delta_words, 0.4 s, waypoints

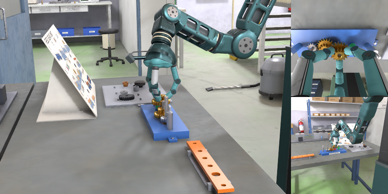R 39 344 1203, 0 100 0, 37 0 93, 26, tips 0 -21 152, 18 11 152, -19 11 152. Camera 429, -1 28 96, 100 2 0

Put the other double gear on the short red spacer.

R down 13 tipaway 0 close 15t500514494i483488490m516488490
